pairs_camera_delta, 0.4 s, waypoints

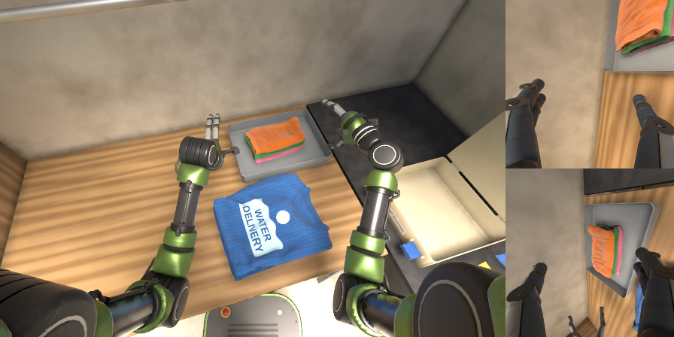R 247 -144 793, -31 -24 92, 26 91 33, 126, tips 0 -74 146, 12 73 146, -12 73 147. L -117 -105 834, 5 -55 83, 12 83 55, 126, tips 0 74 145, 12 -73 147, -12 -73 146. Base. Head 0 57. Camera 860, 0 -54 -84

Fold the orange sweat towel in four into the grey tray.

R: position x=+20 y=+17 z=-27 rotation rx=+6.8 ry=-0.7 rz=+3.6 thumb thumb_x=+0 thumb_y=-2 thumb_z=-1 index index_x=+0 index_y=+1 index_z=+0 middle middle_x=+0 middle_y=+1 middle_z=+0 | L: position x=-64 y=+23 z=-57 rotation rx=+14.6 ry=-2.8 rz=+1.1 thumb thumb_x=+0 thumb_y=+1 thumb_z=+0 index index_x=+0 index_y=-1 index_z=+0 middle middle_x=+0 middle_y=-1 middle_z=+0 | base forward=+0 left=+0 turn_left=+0.0
